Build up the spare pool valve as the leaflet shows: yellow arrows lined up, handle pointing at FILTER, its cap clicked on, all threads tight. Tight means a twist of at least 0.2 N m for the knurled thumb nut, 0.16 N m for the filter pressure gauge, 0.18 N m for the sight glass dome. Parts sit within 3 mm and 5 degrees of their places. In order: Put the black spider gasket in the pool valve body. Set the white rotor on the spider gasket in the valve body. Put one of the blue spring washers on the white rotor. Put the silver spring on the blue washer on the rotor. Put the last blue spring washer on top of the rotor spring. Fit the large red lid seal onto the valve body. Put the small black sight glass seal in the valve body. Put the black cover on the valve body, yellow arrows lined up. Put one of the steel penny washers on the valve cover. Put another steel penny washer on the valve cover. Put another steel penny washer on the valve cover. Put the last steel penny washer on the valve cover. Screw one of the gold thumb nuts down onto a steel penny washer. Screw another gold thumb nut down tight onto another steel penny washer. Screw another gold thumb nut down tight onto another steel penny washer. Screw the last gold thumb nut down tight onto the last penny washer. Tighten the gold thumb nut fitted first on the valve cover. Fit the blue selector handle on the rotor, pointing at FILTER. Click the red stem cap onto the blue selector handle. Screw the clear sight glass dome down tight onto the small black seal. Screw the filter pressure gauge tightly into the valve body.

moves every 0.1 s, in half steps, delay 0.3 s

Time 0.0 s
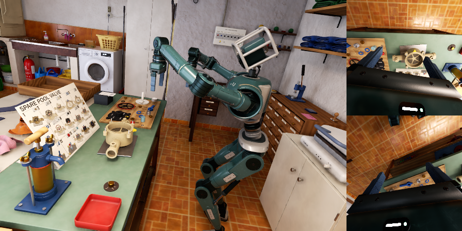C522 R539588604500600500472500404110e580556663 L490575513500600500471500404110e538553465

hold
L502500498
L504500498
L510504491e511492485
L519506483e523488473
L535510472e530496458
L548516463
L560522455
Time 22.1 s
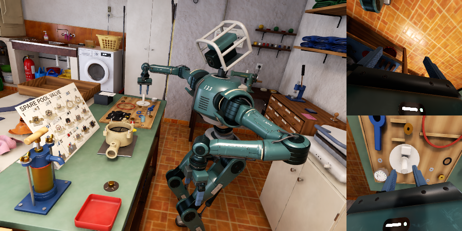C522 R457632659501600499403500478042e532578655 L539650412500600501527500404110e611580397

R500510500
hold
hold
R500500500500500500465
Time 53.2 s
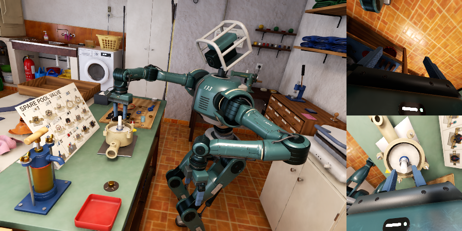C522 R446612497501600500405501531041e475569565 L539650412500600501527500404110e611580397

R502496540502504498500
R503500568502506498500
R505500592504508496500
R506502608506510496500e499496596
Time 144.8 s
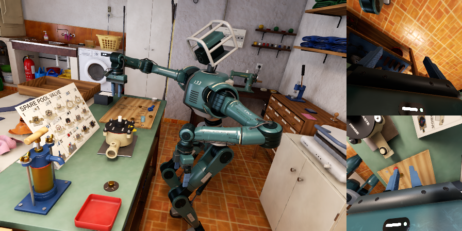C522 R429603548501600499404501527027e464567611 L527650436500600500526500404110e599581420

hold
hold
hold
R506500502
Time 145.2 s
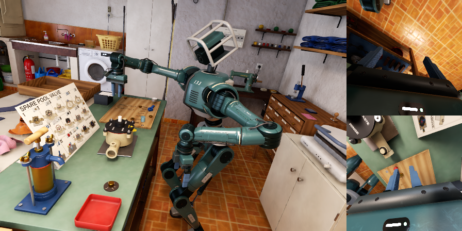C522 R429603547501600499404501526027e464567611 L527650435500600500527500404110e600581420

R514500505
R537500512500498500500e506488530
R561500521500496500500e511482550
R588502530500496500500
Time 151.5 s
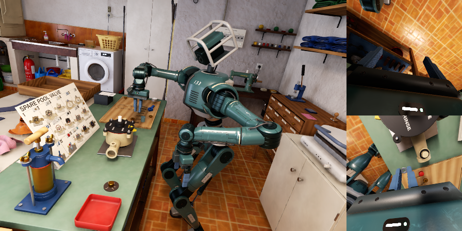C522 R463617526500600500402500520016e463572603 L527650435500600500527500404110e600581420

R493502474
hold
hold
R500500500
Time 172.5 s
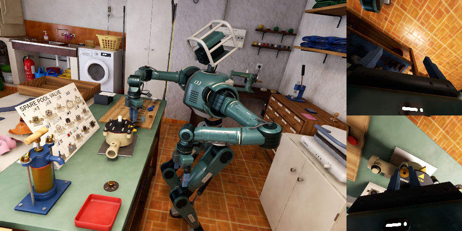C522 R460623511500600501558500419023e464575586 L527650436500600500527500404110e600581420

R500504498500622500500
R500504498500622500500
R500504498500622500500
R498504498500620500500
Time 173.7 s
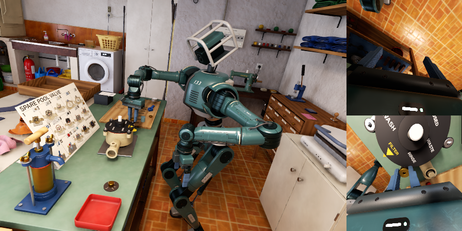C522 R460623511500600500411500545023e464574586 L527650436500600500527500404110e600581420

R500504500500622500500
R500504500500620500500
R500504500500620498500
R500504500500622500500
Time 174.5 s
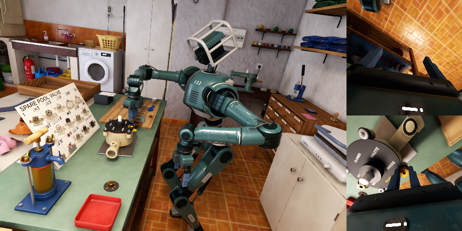C522 R460623511500600500561500579023e464573586 L527650436500600500527500404110e600581420

R500504500500520498500
hold
R500504500500500500500
hold
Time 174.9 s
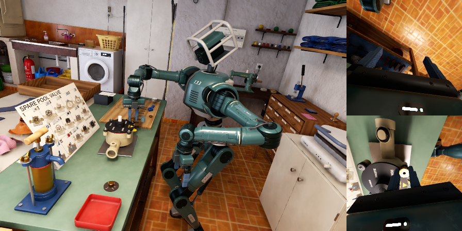C522 R460624511500600500596500529023e464573586 L527650436500600500527500404110e600581420

R500504500500492500511
R500504500500464500500
R500502500500430500500
R500500500500402500500
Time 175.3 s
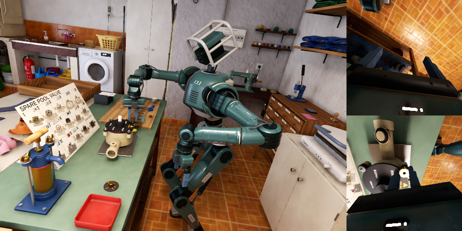C522 R460624511500600500596500527024e464573586 L527650436500600500527500404110e600581420

R500500500500388500500
R500500498500384500500
R500498498500382500500
R500498500500382500500
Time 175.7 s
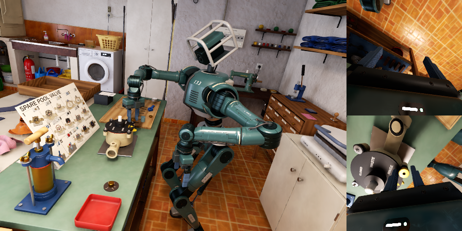C522 R460624511500600500569500573034e464573586 L527650435500600501527500404110e600581420

R500500500500382500500
R500500500500382500500
R500500500500382500500
R500500500498382500500
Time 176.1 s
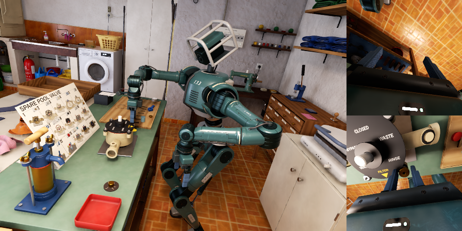C522 R460624511500600500490500600034e464574586 L527650435500600501527500404110e600581420

R502500500498382500500
R500500500500382500500
R500500500500382500500
R500500500500382500500
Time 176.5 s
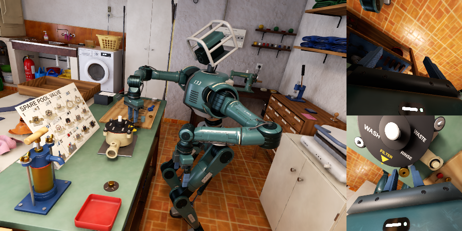C522 R460624511500600500419500558034e464574586 L527650435500600501527500404110e600581420

R500500500500382500500
R500500500500382500500
R500500500500382500500
R500500500500382500500
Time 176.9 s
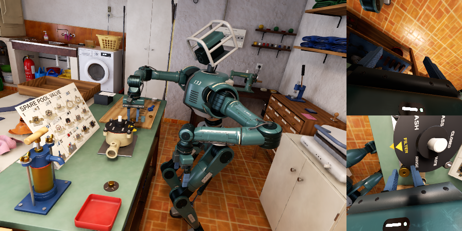C522 R460624511500600500403500476034e464574586 L527650435500600501527500404110e600581420

R500500500500382500500
R500500500500382500500
R500500500500382500500
R500500500500382500500
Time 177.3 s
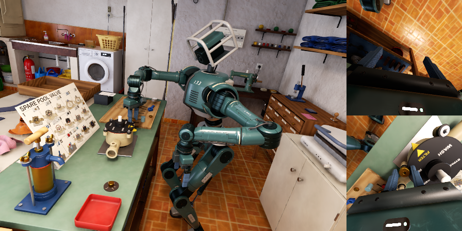C522 R460624511500600500455500411034e464575586 L527650435500600501527500404110e600581420

R500500500500382500500
R500500500500384500500
R500500500500384500500
R500500500500396500500
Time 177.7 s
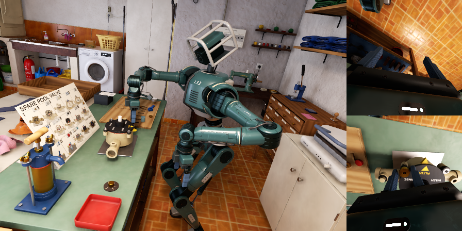C522 R460624511500600500538500407034e464575586 L527650435500600501527500404110e600581420

R500500500500420500480
R500500500500486500500
R500500498500550500500
R500500500500594500500
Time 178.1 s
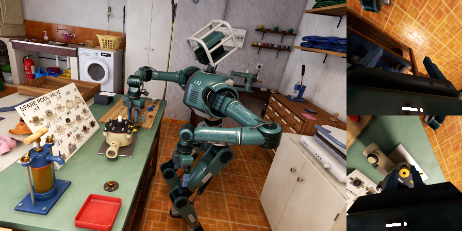C522 R460624511500600500592500461034e464575586 L527650435500600501527500404110e600581420

R500500500500610500500
R500500500500618500500
R500500500500620500500
R500500500500618500500
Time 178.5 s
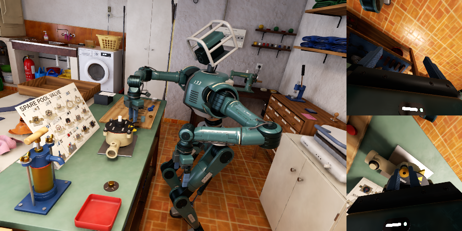C522 R460624511500600500571500429023e464575586 L527650436500600501527500404110e600581420

R500500500500618500500
R500500500500618500500
R500500500500616500500
R500500500500618500500
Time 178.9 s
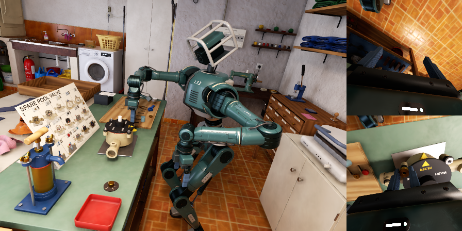C522 R460624511500600500492500400023e464575586 L527650435500600501527500404110e600581420

R500500500500618500500
R500500500500618500500
R500500502500618500500
R500500502500620500500
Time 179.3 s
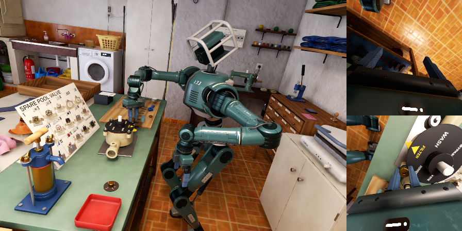C522 R460624511500600500420500440023e464575586 L527650435500600501527500404110e600581420

R500500502500618500500
R500500502500618500500
R500500500500618498500
R500500500500618498500
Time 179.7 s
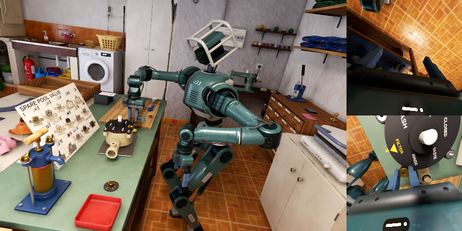C522 R460624511500600500402500522023e464575586 L527650435500600501527501404110e600581420

R500500500500618500500
R500500500500618500500
R500500500500618500500
R500500500500620500500
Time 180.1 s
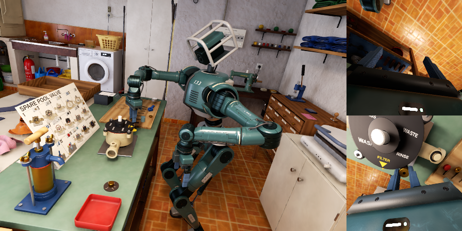C522 R460624511500600500452500588023e464574586 L527650435500600501527500404110e600581420

R500500500500620500500
R500502500500618500500
R500502500500616500500
R500500500500602500500
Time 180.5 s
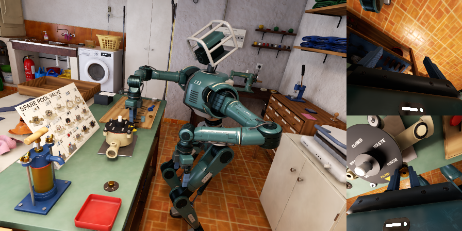C522 R460624511500600500535500594023e464574586 L527650436500600501527500404110e600581420

R500500500500586500500
R500500500500552500500
hold
hold
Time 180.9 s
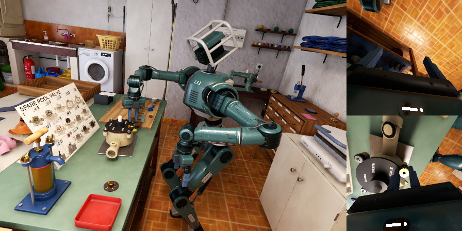C522 R460624511500600500591500541023e464574586 L527650436500600501527500404110e600581420

hold
R500500500500464500511
R500500500500428500500
R500500500500402500500
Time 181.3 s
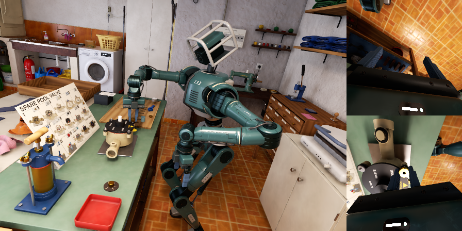C522 R460624511500600500596500527023e464573586 L527650435500600501527500404110e600581420

R500500500500388500500
R500500500500382500500
R500500500500382500500
R502500500500384500500
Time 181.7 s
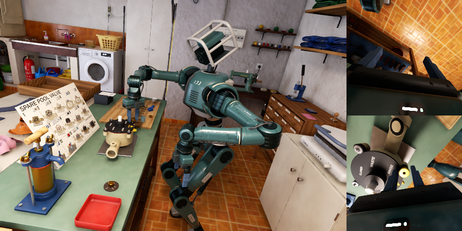C522 R460624511500600500569500573034e464574586 L527650435500600501527500404110e600581420

R502500500500384500500
R500500500500382500500
R500500500500382500500
R500500500500382500500
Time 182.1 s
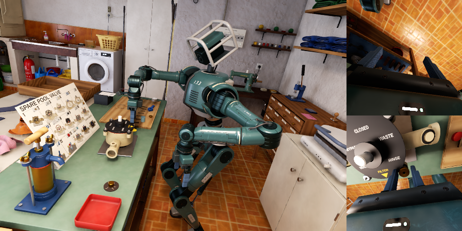C522 R460624511500600500490500600034e464574586 L527650435500600501527500404110e600581420

R500500500500382500500
R500500500500382500500
R500500500500384500500
R500500500500382500500
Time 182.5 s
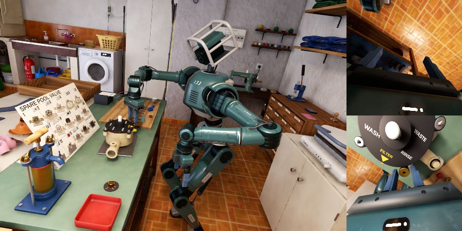C522 R460624511500600500418500557034e464574586 L527650435500600501527500404110e600581420

R500500500500382500500
R500500500500382500500
R500500500500382500500
R500500500500382500500
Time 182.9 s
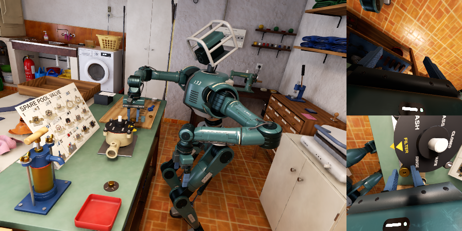C522 R460624511500600500403500476034e464575586 L527650435500600501527500404110e600581420

R500500500500382500500
R500500500500382500500
R500500500500382500500
R498500500500382500500
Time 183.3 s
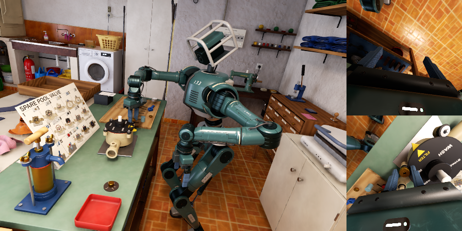C522 R460624511500600500455500411034e464575586 L527650435500600501527500404110e600581420

R498500500500384500500
R500500500500384500500
R500500498500384500500
R500500498500396500500
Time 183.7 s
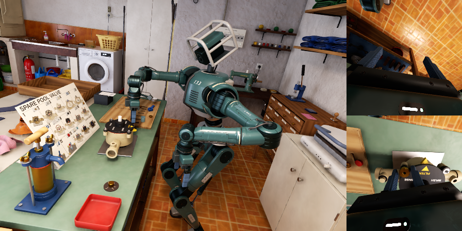C522 R460624511500600500537500407034e464575586 L527650435500600501527500404110e600581420

R500500500500420500480
R500500500500484500500
R500500500500550500500
R500500500500594500500
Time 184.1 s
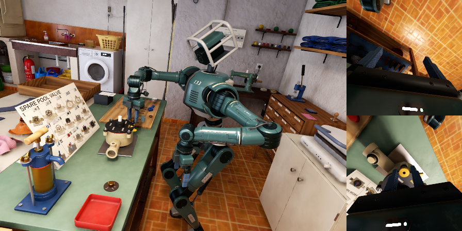C522 R460624511500600500592500460034e464575586 L527650435500600501527500404110e600581420

R500500500500612500500
R500500500500616500500
R500500500500618500500
R500500500500618500500
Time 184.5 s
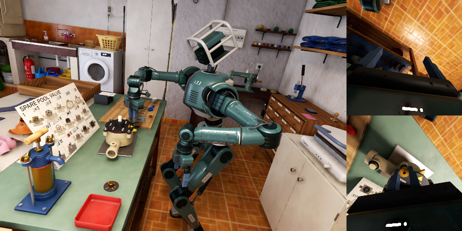C522 R460624511500600500570500429023e464575586 L527650435500600501527500404110e600581420

R500500500500618500500
R500500500500618500500
R500500500500618500500
R500500500500618500500
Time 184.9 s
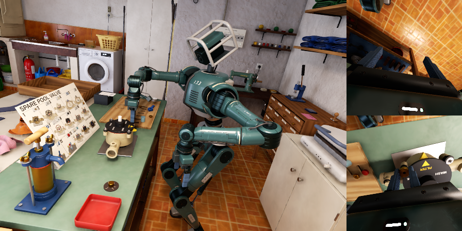C522 R460624511500600500492500400023e464575586 L527650435500600501527500404110e600581420

R500500500500620500500
R500500500500618500500
R500500500500618500500
R500500500500620500500
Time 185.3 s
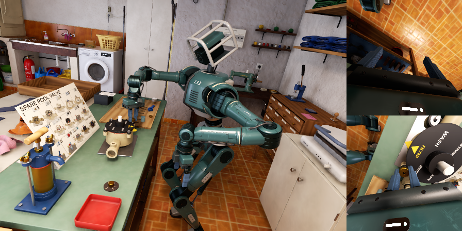C522 R460624511500600500420500441023e464575586 L527650435500600501527500404110e600581420

R500500500500620500500
R500500500500618500500
R500500500500616500500
R500500500500618500500
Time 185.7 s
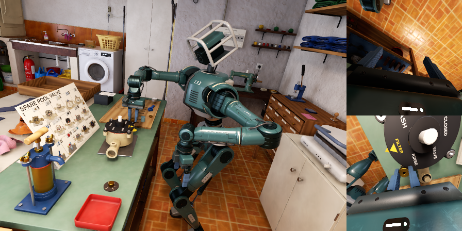C522 R460624511500600500403500523023e464575586 L527650435500600501527500404110e600581420

R500500500500620500500
R500502500500618500500
R500502500500618500500
R500502500500618500500
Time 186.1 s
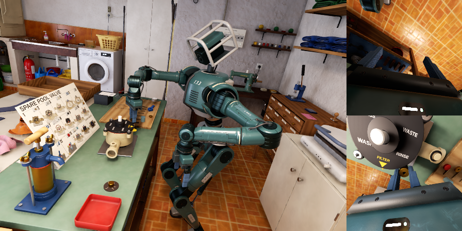C522 R460624511500600500463500593023e464574586 L527650435500600501527500404110e600581420

R500502500500618500500
R500502500500618500500e500492502
R500502500500618500500
R500502500500604500500
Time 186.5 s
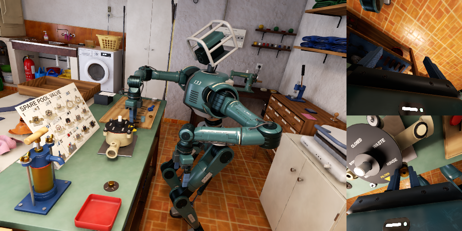C522 R460624511500600500536500593023e464574586 L527650435500600501527500404110e600581420

R500502500500584500500
R500502500500552500500
hold
hold
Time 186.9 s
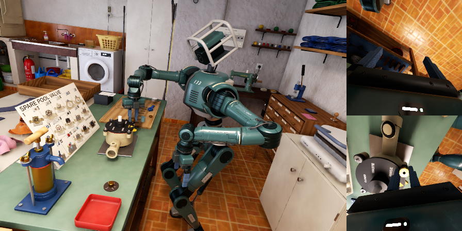C522 R460624511500600500591500541023e464573586 L527650435500600501527501404110e600581420

hold
R500500500500464500511
R500500500500426500500
R500500500500400500500
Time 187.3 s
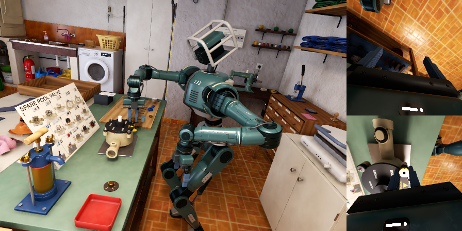C522 R460624511500600500596500526023e464573586 L527650435500600501527500404110e600581420

R500500500500388500500
R500500500500382500500
R500500500498382500500
R500500500498382500500
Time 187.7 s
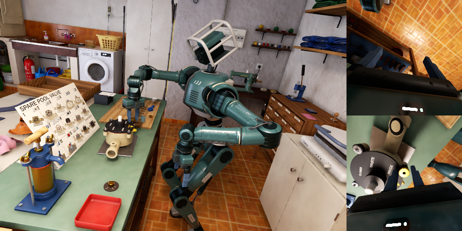C522 R460624511500600500569500573034e464573586 L527650436500600501527500404110e600581420

R500500500500382500500
R500500500500382500500
R500500498500380500500
R500500500500382500500
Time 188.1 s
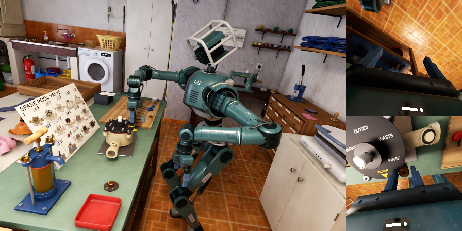C522 R460624511500600500480500598034e464574586 L527650436500600500527500404110e600581420

R502500500500382500500
R500500500500384500500
R500500500500382500500
R500500500500382500500
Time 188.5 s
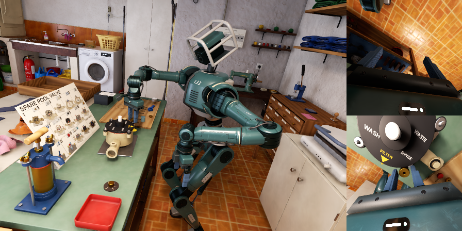C522 R460624511500600500418500558034e464574586 L527650435500600501527500404110e600581420

R500500500500382500500
R500500500500382500500
R500500500500384500500
R500500500500382500500
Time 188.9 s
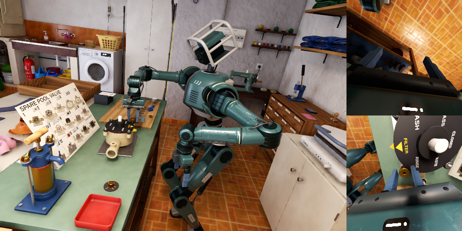C522 R460624511500600500403500476034e464574586 L527650435500600501527500404110e600581420

R500500500500380500500
R500500500500382500500
R500500500500384500500
R498500500500382500500
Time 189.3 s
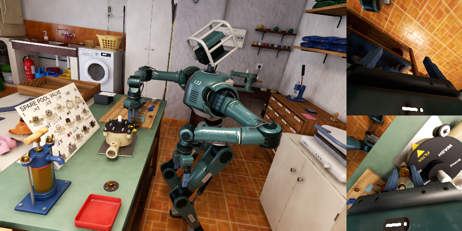C522 R460624511500600500455500411034e464575586 L527650435500600501527500404110e600581420

R498500500500382500500
R500500500500382500500
R500500500500384500500
R500500500500394500500
